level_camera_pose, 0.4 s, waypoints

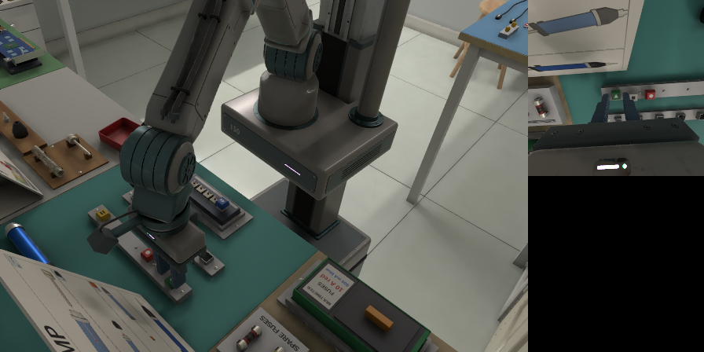R -103 566 392, -1 100 0, -74 0 67, 24. Camera 610, 5 67 74, 100 -7 0
R474642348499600500426500567024

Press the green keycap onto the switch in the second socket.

R474644348
